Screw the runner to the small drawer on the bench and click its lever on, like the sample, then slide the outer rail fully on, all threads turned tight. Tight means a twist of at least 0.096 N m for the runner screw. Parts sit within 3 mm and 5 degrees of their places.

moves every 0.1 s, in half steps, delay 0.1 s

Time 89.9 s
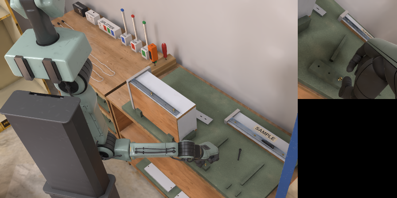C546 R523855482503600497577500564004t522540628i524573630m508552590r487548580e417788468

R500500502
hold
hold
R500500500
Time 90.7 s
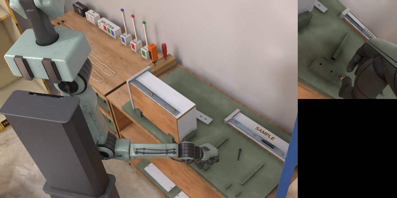C546 R524859483503600495577501564004t522540628i524573630m508552590r487548580e417788468

R500516500
R500506500500500498500
hold
hold
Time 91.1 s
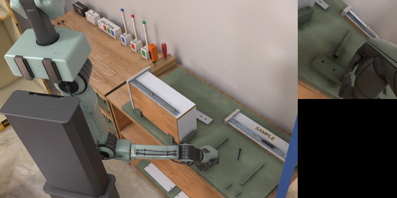C546 R524861483504600496577500564004t522540628i524573630m508552590r487548580e417788468

Rt500502500i500497500
Rt500503500i500496500
Rt500503500i501495500
Rt500503500i501495500
Rt500503500i501495500
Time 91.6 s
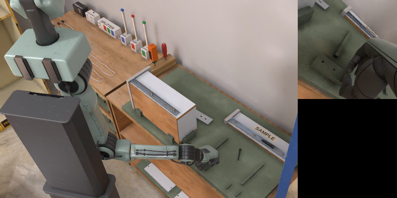C546 R524861483504600496577500564000t522542628i525569630m508552590r487548580e417788468

Rt500503500i500495500
Rt500499500i500500499
Rt500502498i500498498m500500498r500500498
Rm500500496r500500496
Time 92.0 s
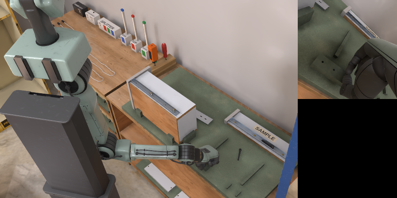C546 R524861483504600496577500564000t522543629i525566630m508552589r487548580e417788468

Rt501504499i501497499
Rm500500496r500500496
Rt501504499i501496499m500500496r500500497
Rt501505498m500500496r500500497
